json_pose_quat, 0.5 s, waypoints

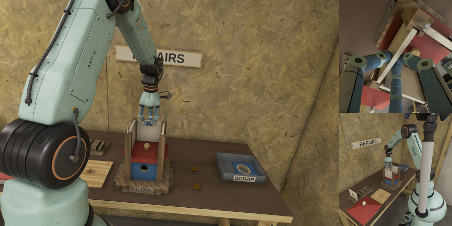R 464 -144 235, 4 -1 -100, -100 0 -4, 5, tips 0 -15 147, 5 5 146, -7 6 145. Base. Camera -339 -224 610, 93 -1 -37, 3 -100 9
{"arm": {"position": [0.464, -0.144, 0.235], "rotation": [0.010, -0.708, 0.706, -0.017], "gripper": 0.005, "thumb": [0.000, -0.015, 0.147], "index": [0.005, 0.005, 0.146], "middle": [-0.007, 0.006, 0.145]}, "base": [0.000, 0.000, 0.000]}

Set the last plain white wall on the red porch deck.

{"arm": {"position": [0.464, -0.144, 0.234], "gripper": 0.035, "thumb": [0.000, -0.025, 0.146], "index": [0.023, 0.014, 0.146], "middle": [-0.020, 0.012, 0.146]}}
